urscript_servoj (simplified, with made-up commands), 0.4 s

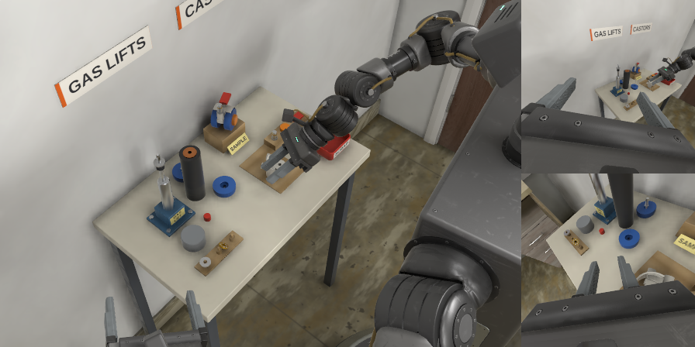R joints 56 43 -87 110 -21 -25 -102, 531 -97 96, 46 63 -63, 75 -65 -10, 35. L joints -32 60 52 131 -42 15 -118, 426 400 368, 75 -64 -20, -67 -70 -26, 110. Torso joints 735. Camera 64 642 1179, 35 -52 -78, -84 -55 -1
right: servoj([0.9848, 0.7535, -1.5120, 1.9256, -0.3670, -0.4373, -1.7736])
right: rq_move(175)
left: servoj([-0.5667, 1.0424, 0.9027, 2.2907, -0.7415, 0.2655, -2.0673])
left: rq_move(0)
set_torso([0.735])

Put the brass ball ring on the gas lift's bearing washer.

right: servoj([1.0300, 0.6009, -1.5535, 1.7348, -0.3583, -0.1471, -1.9711])
left: servoj([-0.5667, 1.0418, 0.9018, 2.2901, -0.7411, 0.2659, -2.0686])
